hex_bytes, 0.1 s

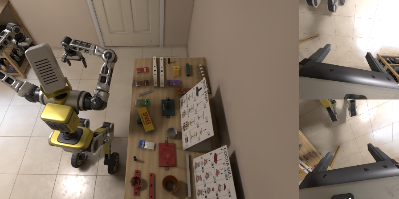R -557 1116 1029, 0 100 0, -98 0 18, 110. L -899 1060 1111, 0 100 0, -98 0 18, 110. Base. Camera 1402, -3 84 54, 100 4 0

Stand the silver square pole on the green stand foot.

80080080080080080000080080080080080080000081D8007E6
